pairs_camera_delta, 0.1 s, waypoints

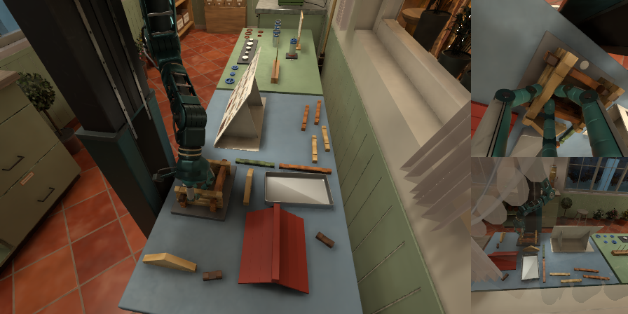R -115 99 716, 2 60 80, 15 -79 59, 21, tips 0 -23 153, 15 9 152, -14 8 152. Base. Camera 666, -3 -70 -71

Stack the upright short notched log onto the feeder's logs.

position x=-1 y=+4 z=+5 rotation rx=+0.3 ry=-0.5 rz=+0.0 grip=-15 thumb thumb_x=+0 thumb_y=+5 thumb_z=-2 index index_x=-1 index_y=-3 index_z=-1 middle middle_x=+1 middle_y=-3 middle_z=-1 | base forward=+0 left=+0 turn_left=+0.0
